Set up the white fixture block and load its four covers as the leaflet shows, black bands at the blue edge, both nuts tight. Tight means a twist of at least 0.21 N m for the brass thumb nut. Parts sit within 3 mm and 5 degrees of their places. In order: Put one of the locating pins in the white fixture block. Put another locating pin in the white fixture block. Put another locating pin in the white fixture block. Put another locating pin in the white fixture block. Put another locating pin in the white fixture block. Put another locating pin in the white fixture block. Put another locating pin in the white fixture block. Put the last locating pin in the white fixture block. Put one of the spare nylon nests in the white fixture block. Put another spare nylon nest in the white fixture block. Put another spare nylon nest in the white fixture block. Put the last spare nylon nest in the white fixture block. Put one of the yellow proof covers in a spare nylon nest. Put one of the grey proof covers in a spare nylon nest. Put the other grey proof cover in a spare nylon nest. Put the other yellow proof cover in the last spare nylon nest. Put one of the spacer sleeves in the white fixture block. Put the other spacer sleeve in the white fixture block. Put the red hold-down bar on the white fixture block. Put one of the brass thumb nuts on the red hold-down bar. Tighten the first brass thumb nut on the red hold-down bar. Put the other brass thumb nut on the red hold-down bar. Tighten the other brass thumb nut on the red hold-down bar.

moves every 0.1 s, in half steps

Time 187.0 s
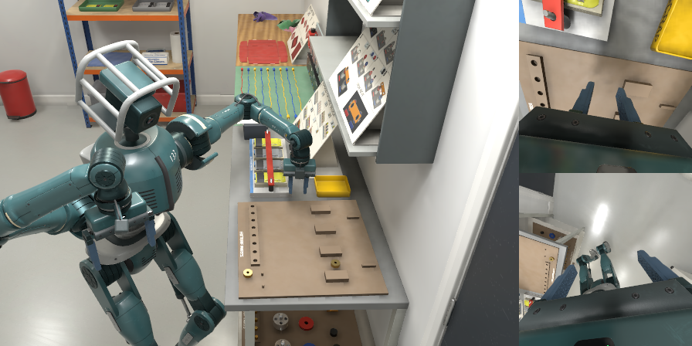C534 R430677430500600500419500441110e364656425 L538754591500600500600500498041e490697649

L537502394
L537500394500502500496
L537500394498502500496
L534500395
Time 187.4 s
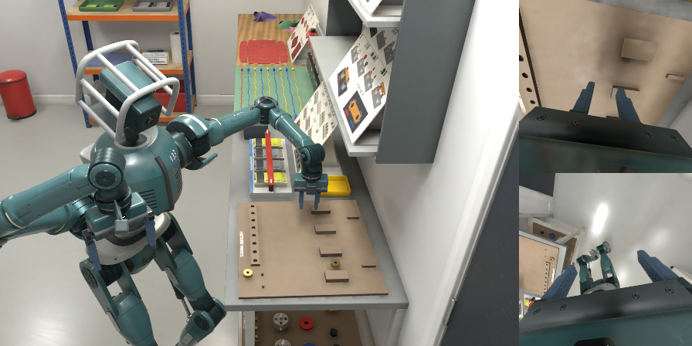C534 R430677430500600500419500441110e364656425 L547754566500600500600500496040e509693633

L535500393
L537500394500502500500
L536502396e550488401
L536504398498502498500
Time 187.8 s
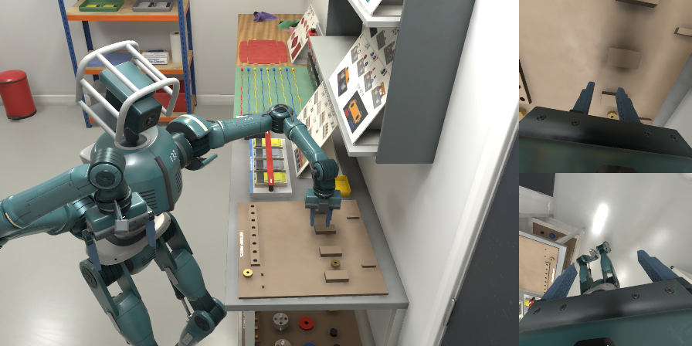C534 R430677430500600500419500441110e364656425 L555754544500600500600500495040e521691613

L536506398498502498505
L534512401
L533516407500502500497
L527524423
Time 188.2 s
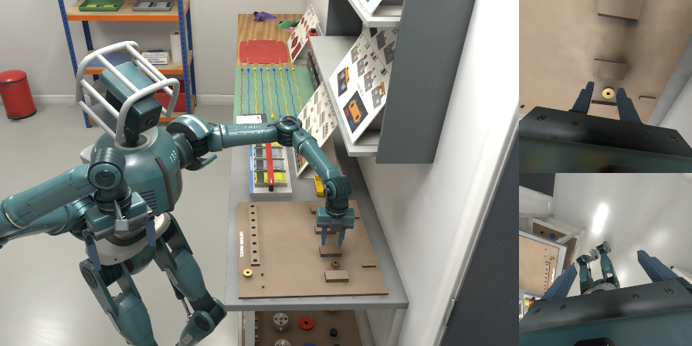C534 R430677430500600500419500441110e364656425 L562756524500600500600500494041e527692592

L521528438498502498500
L514530463498502498500
L508522485
L502514498
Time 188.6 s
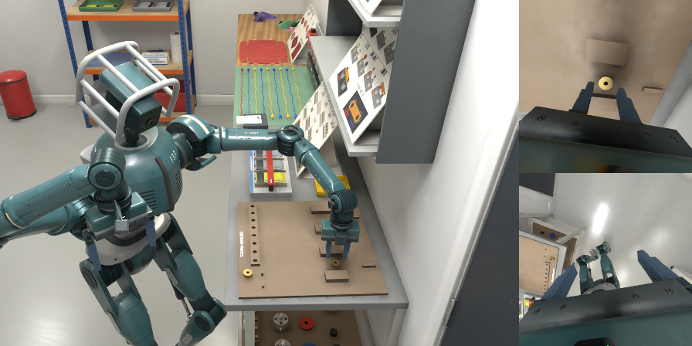C534 R430677430500600500419500441110e364656425 L564762517500600500600500493041e528695582

hold
L500500500
hold
L500500500
L500510500
L500520500
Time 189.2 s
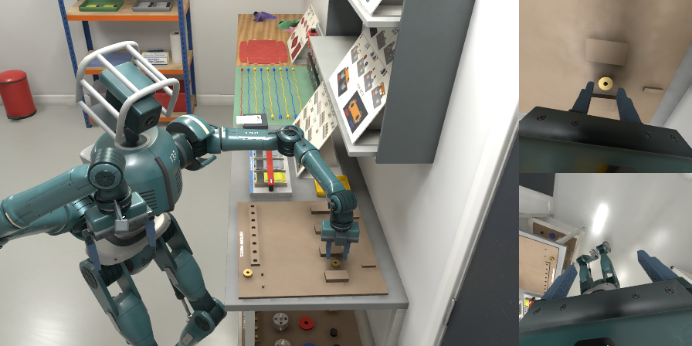C534 R430677430500600500419500441110e364656425 L564763517501600499600499493041e528695582

L500532500
L500538500
L500532498
L500522500
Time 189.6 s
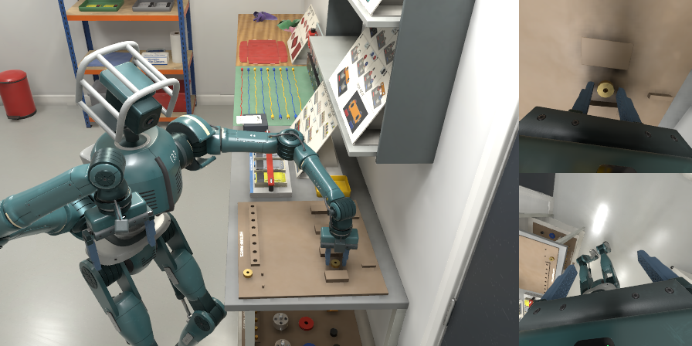C534 R430677430500600500419500441110e364656425 L564769517501600500600499493041e528698581

hold
hold
hold
L500500500500500500460
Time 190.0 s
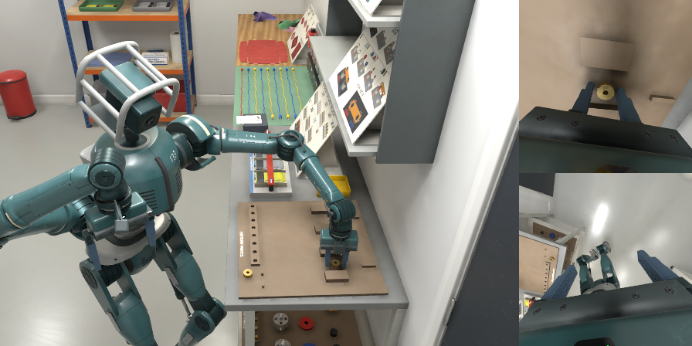C534 R430677430500600500419500441110e364656425 L564771517501600500600499493041e528699581

hold
hold
hold
hold
hold
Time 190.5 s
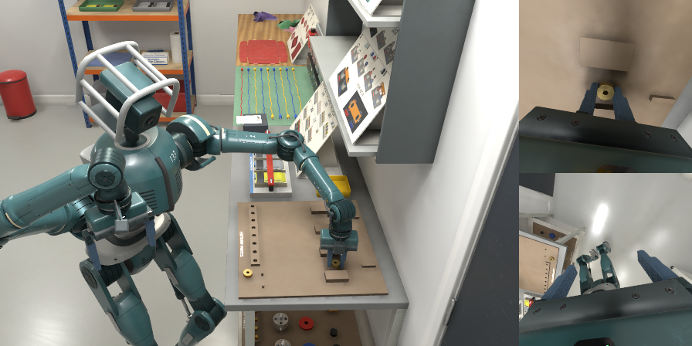C534 R430677430500600500419500441110e364656425 L564771517501600500600499493028e528699581

L500494500
L500482500
L497472510500498500500
L487466527500496500500
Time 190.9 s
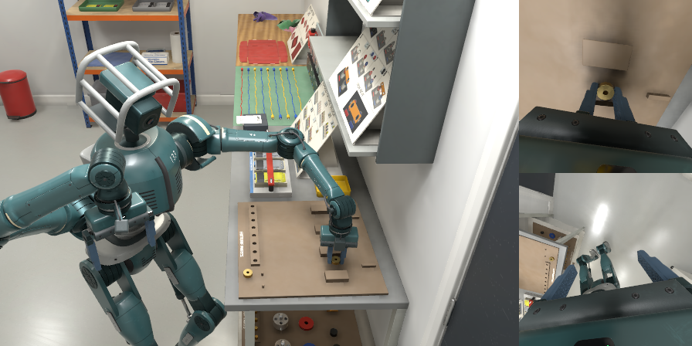C534 R430677430500600500419500441110e364656425 L564767519501600500600499494028e528697582

L474466553500494500500
Re500500500 L461466578500490500500e491474592
L453470595500488502500e481476609
L448474601502486502500
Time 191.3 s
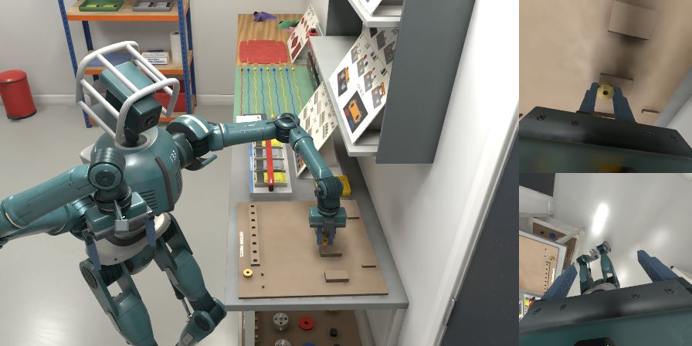C534 R430677430500600500419500441110e364656425 L555760535501600499600499501028e526693600

L448478603502486502500
L447480605502486502500
L447480605500488502500
L447482605500488500500
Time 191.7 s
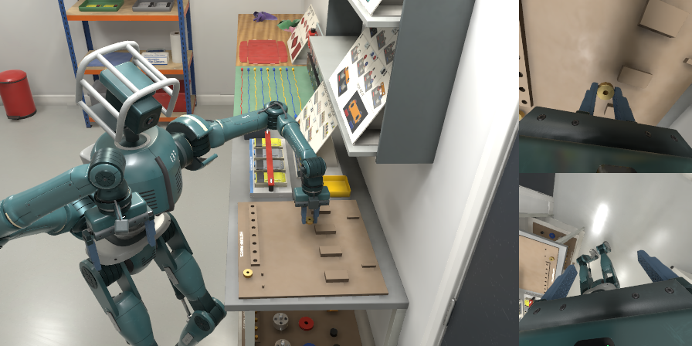C534 R430677430500600501419500441110e364656425 L546757553501600499600499509028e517692622

L447482605502486500500
L447482605502486502500
L447480605502486502500
L450480603500486502500
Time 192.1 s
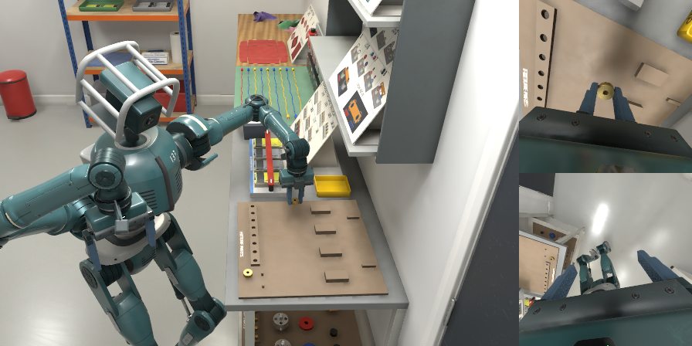C534 R430677430500600501419501441110e364656425 L533752577501600500598499520028e500695641

L450482603500486500500e395524570
L450484601502488500500e390528564
L450486601502488502500e389530549
L450488599502488502500e387528539
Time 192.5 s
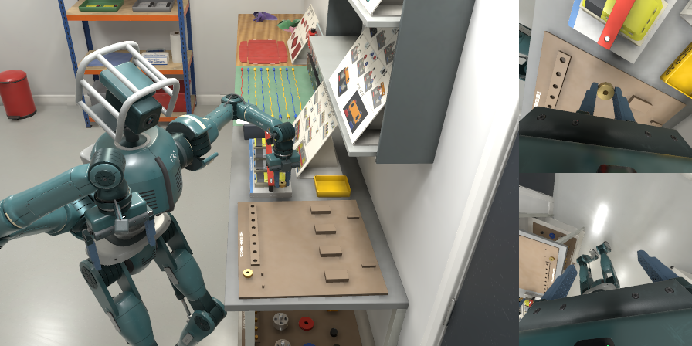C534 R430677430500600500419500441110e364656425 L524749595501600500596499528028e478700654

L455494589500488500500
L461502576500490500500
L473508557502492502500
L486514533
